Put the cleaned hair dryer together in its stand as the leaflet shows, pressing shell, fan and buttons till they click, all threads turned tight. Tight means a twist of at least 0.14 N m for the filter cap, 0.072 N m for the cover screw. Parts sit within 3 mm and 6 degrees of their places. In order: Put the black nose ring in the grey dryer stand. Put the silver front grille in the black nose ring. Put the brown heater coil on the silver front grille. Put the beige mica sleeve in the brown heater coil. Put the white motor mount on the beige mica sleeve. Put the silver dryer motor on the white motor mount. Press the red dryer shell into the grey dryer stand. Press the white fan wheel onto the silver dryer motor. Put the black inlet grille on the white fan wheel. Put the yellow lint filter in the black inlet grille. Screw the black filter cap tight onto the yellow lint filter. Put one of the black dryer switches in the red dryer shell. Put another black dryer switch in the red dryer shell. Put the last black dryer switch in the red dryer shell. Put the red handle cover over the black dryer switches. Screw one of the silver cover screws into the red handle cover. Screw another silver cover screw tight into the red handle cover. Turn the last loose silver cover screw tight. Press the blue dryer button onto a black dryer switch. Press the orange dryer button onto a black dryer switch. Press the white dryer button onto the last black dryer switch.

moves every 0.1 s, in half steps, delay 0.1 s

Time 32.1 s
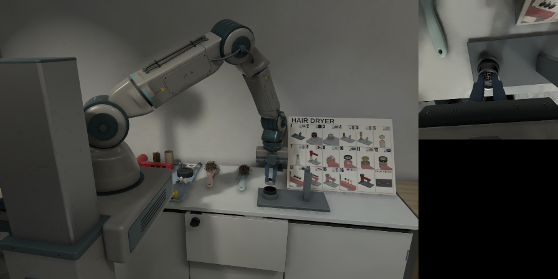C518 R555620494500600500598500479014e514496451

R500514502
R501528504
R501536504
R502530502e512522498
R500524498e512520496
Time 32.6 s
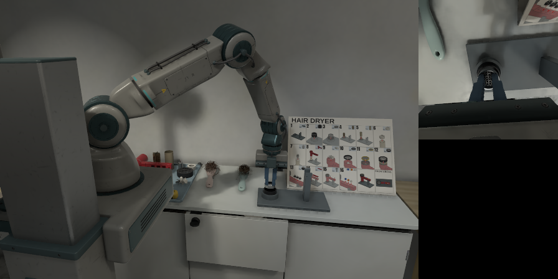C518 R556626494500600500598500479014e516500452

R500522498e508516499
R500522500e505514505
R500522502
R502520500
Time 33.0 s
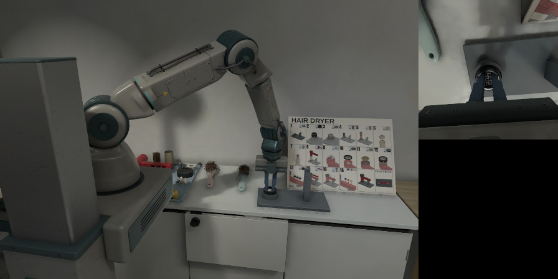C518 R556630494500600500598500479014e518504453

R500518500
R500512500
R500506500
hold
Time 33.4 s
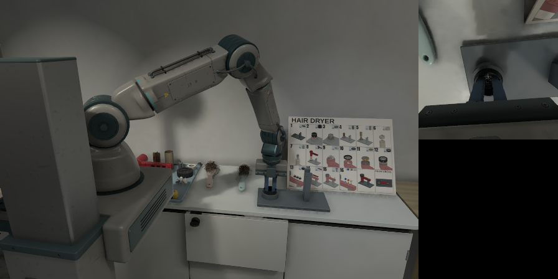C518 R556633494500600500598500479014e518506454

hold
hold
R498500498
hold
hold
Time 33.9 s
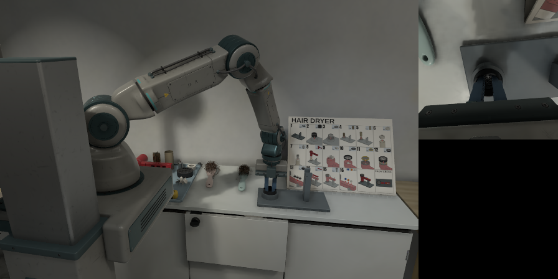C518 R556633494500600500598500479014e518506454

hold
R500500500500500500493
hold
hold
R500500500500500500505
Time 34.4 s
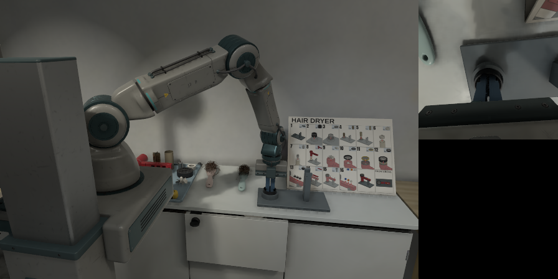C518 R556634494500600500598500479003e518506454

R500492500
R500478500
R498458502
R493440505
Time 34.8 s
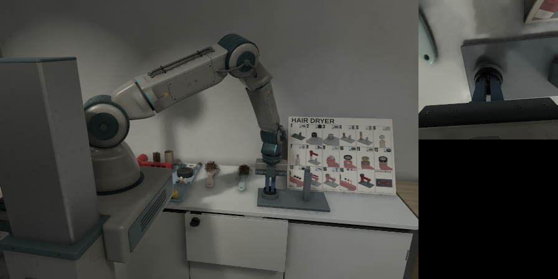C518 R556631494500600500598500479007e517503453

R472432518
R444436535
R420450553
R409462562
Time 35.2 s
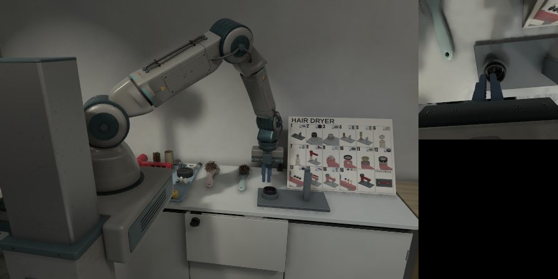C518 R548618499500600500598500479007e510491455

R405472565
R405478565
R405482565500500502536
R405486565
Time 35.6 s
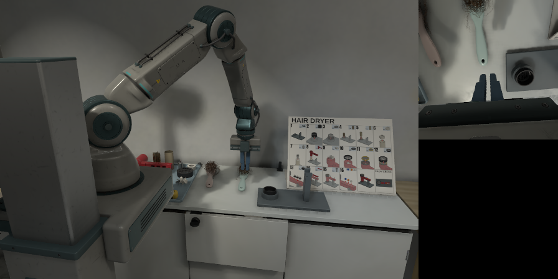C518 R529612512500600500598500479007e500484465

R405488565e455486544
R403490565e455488544
R403492565e453492546
R403492565e450494549
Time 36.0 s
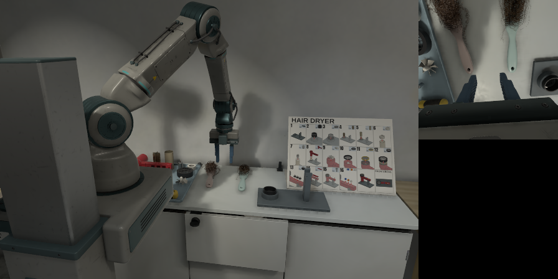C518 R510610525500600500598500479043e490482474

R403494565e450498549
R403494565e450500547
R404498567e450506549
R403500565e450510547
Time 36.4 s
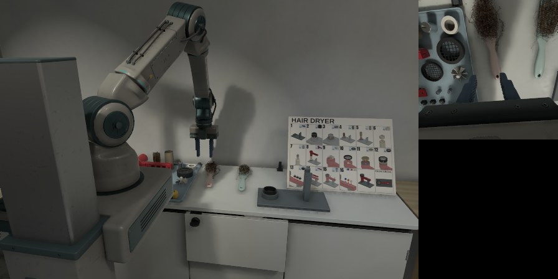C518 R491609538500600500598500479043e480482484

R405500565
R405498565
R404500567
R403504565
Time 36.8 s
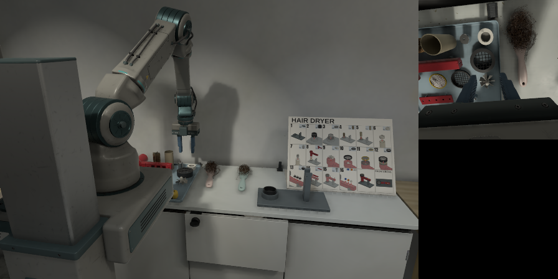C518 R471609551500600500598500479043e469485493

R405506565
R405506565
R411506562
R418508555
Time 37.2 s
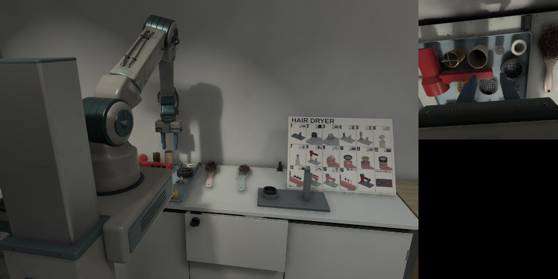C518 R452610565500600500598500479043e457491502

R435508543
R452510532
R472506520
R489504509
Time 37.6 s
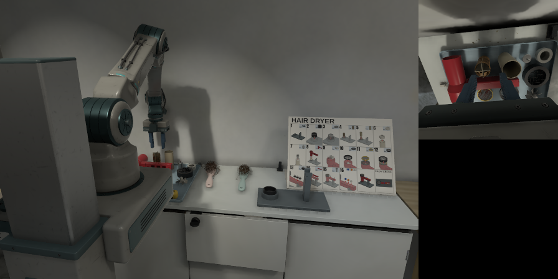C518 R440612573500600500598500479043e451496507

hold
R500500500
hold
R500502500500500500504
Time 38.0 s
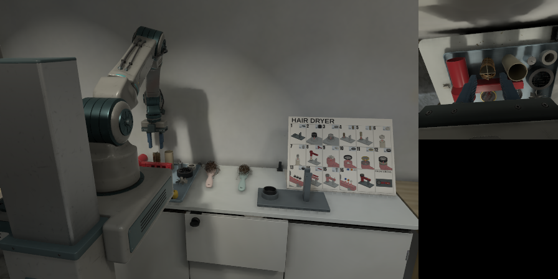C518 R439612574500600500598500479043e451496507

R498516500e509512505
R498534500500500502500e507524511
R498548500e504532516
R500548502
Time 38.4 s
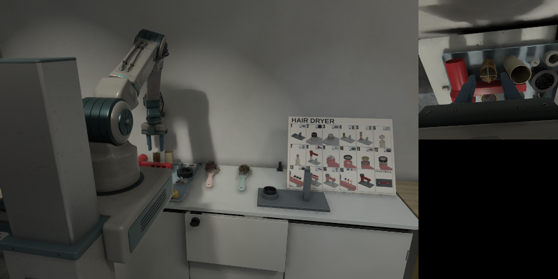C518 R439618574499600500598501479047e452500509

R500538500
R498526500
R498514500500498500500
R498506500
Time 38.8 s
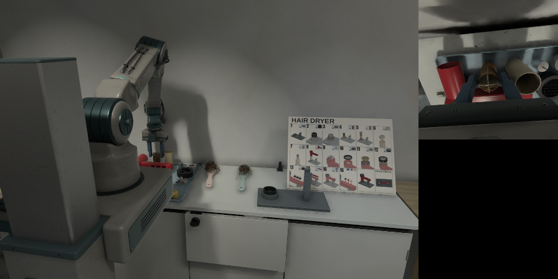C518 R438624574500600500598500479047e451504511

R500502500
R502500498
R502500500500502500483
hold
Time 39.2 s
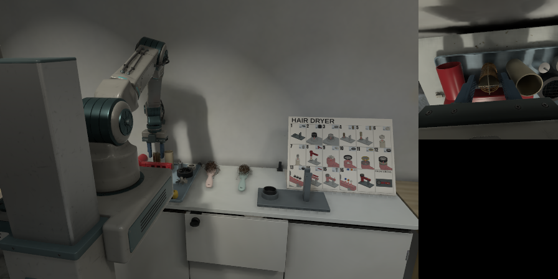C518 R439624574499600500598500479045e451504511

R500500500500500500500
hold
hold
R500500500500500500493
hold
R500500500500500500504
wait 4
R500486500
R500468500
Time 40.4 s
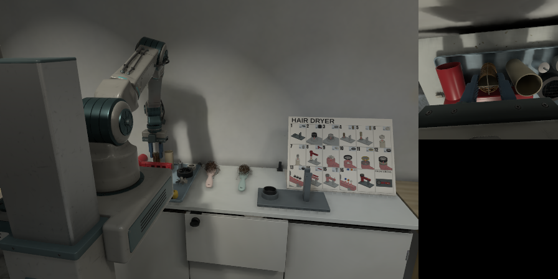C518 R439624574500600500598500479035e451504511

R500444500
R500426498
R502408498
R511400493
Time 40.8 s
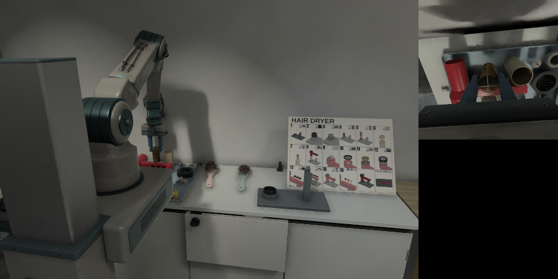C518 R438612574500600500598501479035e451495506

R541422473
R570454451
R593480436
R597490435e556466452
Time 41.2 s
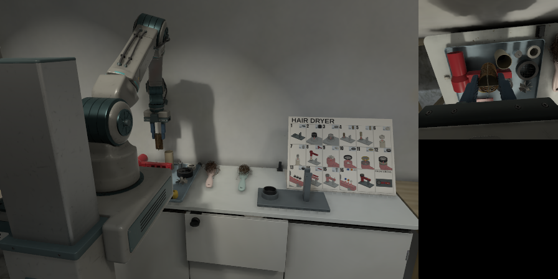C518 R448598567499600500598501479035e458483497

R597498435e557472454
R597500435500500498500e553476455
R596502433
R595504435
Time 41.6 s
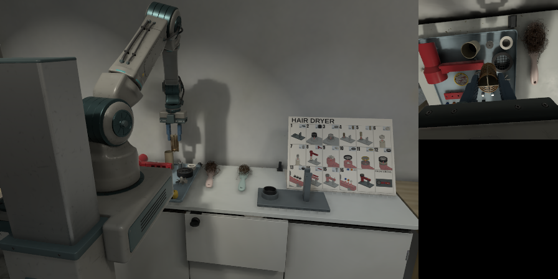C518 R468598554500600500598500479035e469478488

R595506435
R595506435
R596506433
R596506433
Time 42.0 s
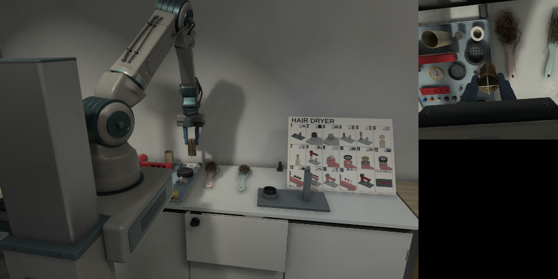C518 R487599541500600500598500479035e478476479

R597508435
R597508435
R597508435
R596510433500500498500
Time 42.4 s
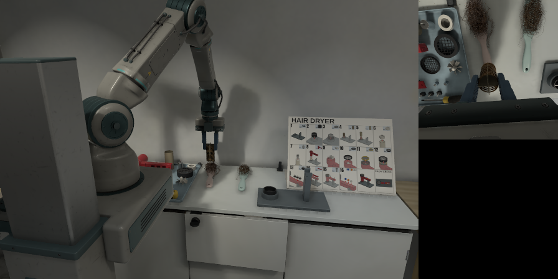C518 R506600527500600500598500479035e488476470

R597510435
R597512435e550516451
R597512435
R596512433
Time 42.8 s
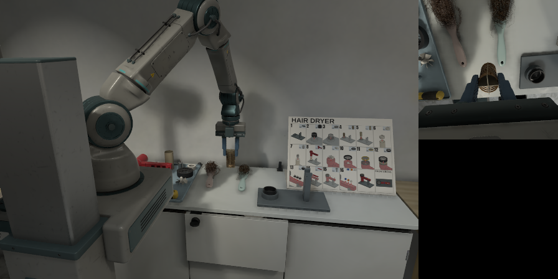C518 R526603514500600500598500479035e498479461

R595512435
R593514438
R583516443
R572514450
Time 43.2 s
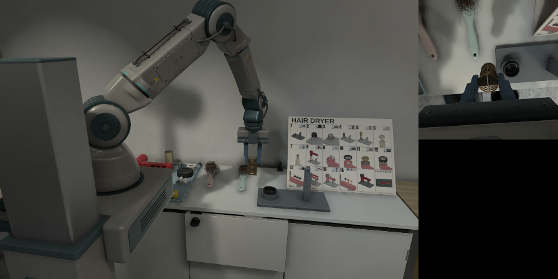C518 R545606501500600500598500479035e506485452

R553512461
R539510473
R521506487
hold
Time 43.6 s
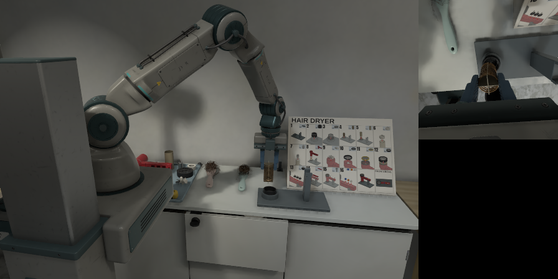C518 R555608494500600500598500479035e510488449

hold
R500514500
R502528500
R502534500
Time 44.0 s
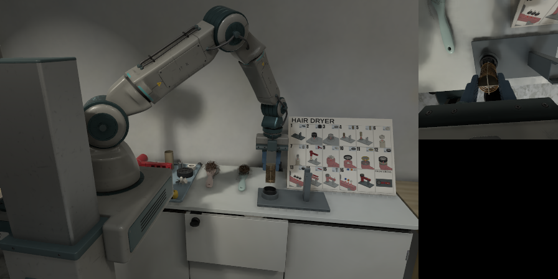C518 R555610494500600500598500479035e511490449

R502528502
R500524500
R498522500
R500520500
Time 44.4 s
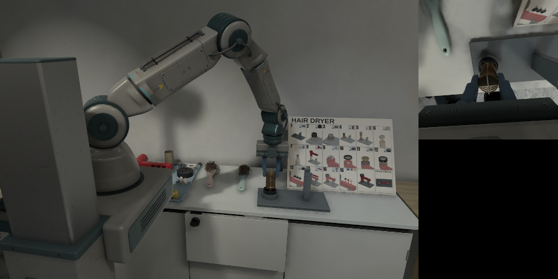C518 R556616494500600500598500479035e513493451

R498520500
R500520500
R500518500
R500512500
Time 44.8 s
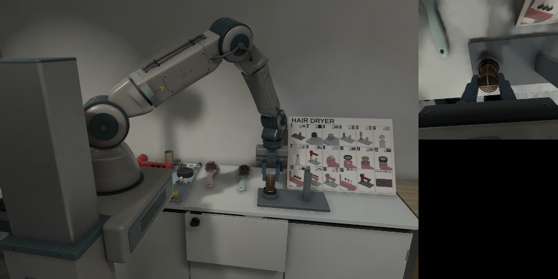C518 R556620494500600500598500479035e514496452

R500506500
hold
hold
R500502500500500500511
hold
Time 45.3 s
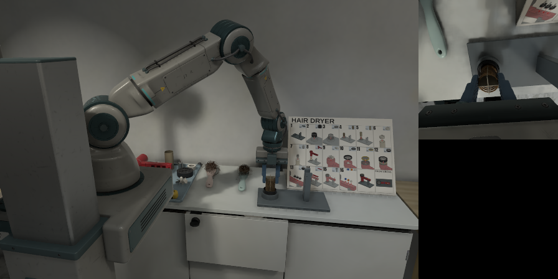C518 R556621494500600500598500479040e514496452

hold
hold
R500492500
R500478500
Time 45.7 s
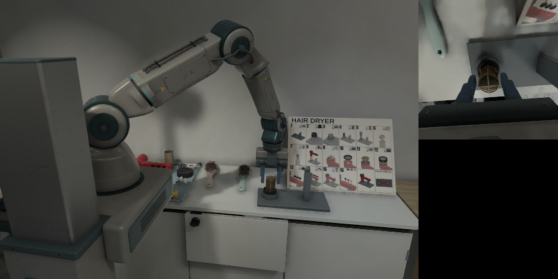C518 R556621494500600500598500479046e514496452

R500458500
R498438500
R479434513e476456489
R450446537
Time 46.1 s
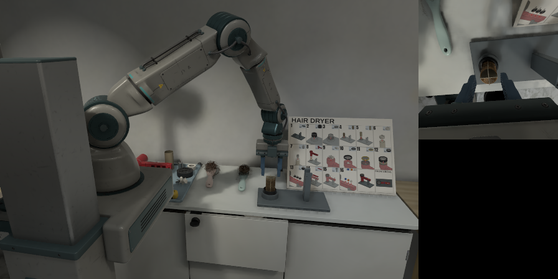C518 R554610495500600500598500479046e510489450

R425464558
R410480570
R406488570500500500507
R408494568
